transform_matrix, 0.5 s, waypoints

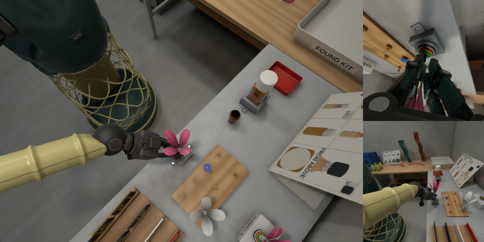R 718 -59 89, 49 47 -73, -68 73 1, 13. Camera 860 -121 784, -26 22 -94, 74 67 -5
matrix: -0.539 -0.683 0.493 0.718 -0.495 0.730 0.471 -0.059 -0.682 0.009 -0.731 0.089; gripper: 0.013

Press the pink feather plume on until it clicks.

matrix: -0.538 -0.683 0.493 0.720 -0.495 0.730 0.471 -0.060 -0.682 0.009 -0.731 0.079; gripper: 0.000
